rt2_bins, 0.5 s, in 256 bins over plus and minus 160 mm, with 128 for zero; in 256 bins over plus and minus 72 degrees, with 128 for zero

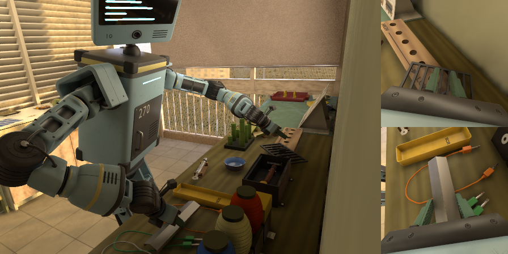R 297 -304 46, 17 56 -81, 96 -28 1, 54. L 657 325 135, 68 38 -63, 48 -88 0, 26. Base. Camera 591 -940 609, -30 90 -32, 95 30 -6

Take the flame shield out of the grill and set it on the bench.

0 124 128 123 128 128 128 153 128 128 128 128 128 128 196 128 128 128
